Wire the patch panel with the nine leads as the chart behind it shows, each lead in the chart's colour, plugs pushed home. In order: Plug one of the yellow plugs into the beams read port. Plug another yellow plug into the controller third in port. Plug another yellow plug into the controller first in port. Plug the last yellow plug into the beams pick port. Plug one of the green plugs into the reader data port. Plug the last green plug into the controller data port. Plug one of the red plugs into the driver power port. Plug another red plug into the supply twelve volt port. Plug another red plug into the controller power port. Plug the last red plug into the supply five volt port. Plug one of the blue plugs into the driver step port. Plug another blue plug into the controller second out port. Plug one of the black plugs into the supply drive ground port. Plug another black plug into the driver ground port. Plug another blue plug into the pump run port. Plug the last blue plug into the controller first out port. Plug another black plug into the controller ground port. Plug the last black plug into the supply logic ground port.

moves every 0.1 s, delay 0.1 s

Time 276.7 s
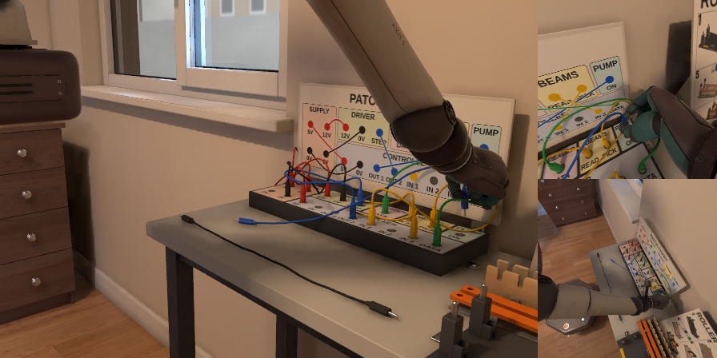C515 R578564450505573568600497495000t515537624i516560626m507544567r490542559l478541553e494463389

R500514500
R499505499500501501500
hold
R499499500
hold
hold
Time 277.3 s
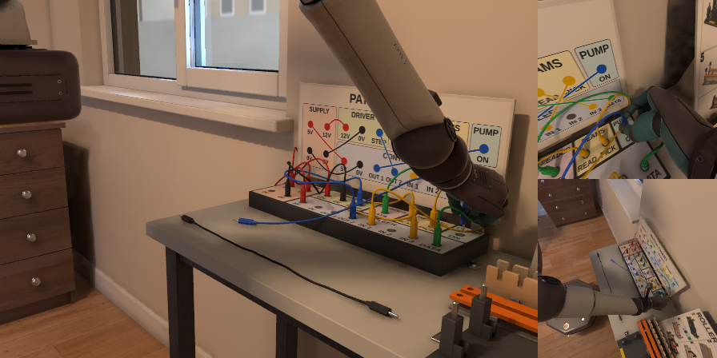C515 R578567450505573568600500493000t515537624i516560626m507544567r490542559l478541553e495466389

hold
hold
R499498501
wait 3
R497501500501500503500
R497503499501500506500e501499506
R497503499501500506500
R498502499
